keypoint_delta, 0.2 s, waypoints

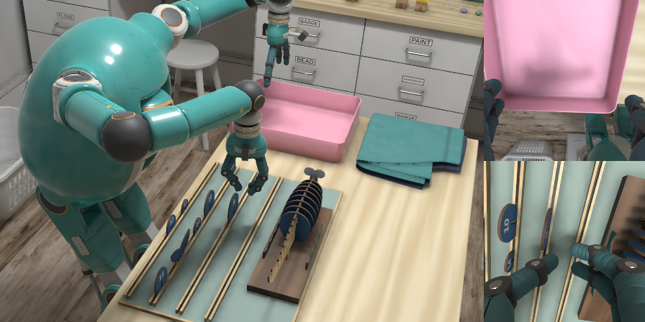R 44 936 1262, 1 100 1, 100 -1 -7, 12, tips 0 -15 145, 12 14 147, -12 15 147. L 128 873 1728, 1 100 0, -34 0 -94, 126, tips 0 75 145, 12 -74 147, -12 -74 147. Base. Camera 1062, 2 57 82, 100 -4 0

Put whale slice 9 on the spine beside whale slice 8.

R486510513494500508501501493t500501500i500500500m500501500 L500500500 B500500500
